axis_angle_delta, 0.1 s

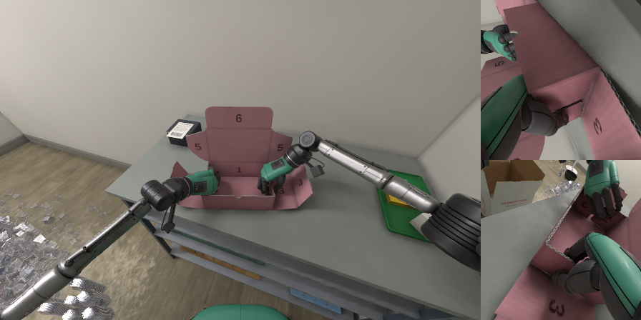R 465 -100 24, -15 1 -99, -7 100 2, 0, tips 15 41 124, 21 53 126, 4 54 125, -12 47 121, -28 50 110. L 512 117 43, 83 9 -55, -3 99 12, 0, tips 12 -40 124, 20 -53 125, 4 -52 125, -12 -50 121, -28 -49 110. Base. Head 0 40. Camera 115 0 533, 71 0 -70, 1 -100 0

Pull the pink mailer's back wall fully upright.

right position: -0.1 -0.2 -0.7; rotation: -0.91 0.36 0.20 0.4; thumb: 0.1 1.4 -0.5; index: -0.1 -1.2 -0.5; middle: 0.0 -0.5 -0.3; ring: 0.0 -0.1 0.0; little: 0.0 0.0 0.0
left position: 0.4 0.2 -1.8; rotation: -0.27 0.53 0.80 1.9; thumb: 0.5 -1.7 -0.6; index: 0.0 0.7 -0.3; middle: 0.0 0.4 -0.2; ring: 0.0 0.2 -0.1; little: 0.0 0.0 0.0
base: 0.0 0.0 0.0
head: 0.2 0.0
